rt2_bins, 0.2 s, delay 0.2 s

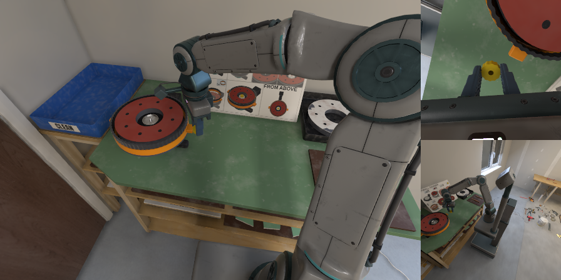R 433 261 153, 0 0 -100, 88 48 0, 30. Base. Head 8 48. Camera 1 161 592, 66 9 -75, 14 -99 0

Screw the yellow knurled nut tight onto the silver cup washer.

0 138 161 130 128 128 194 210 128 128 128 128 128
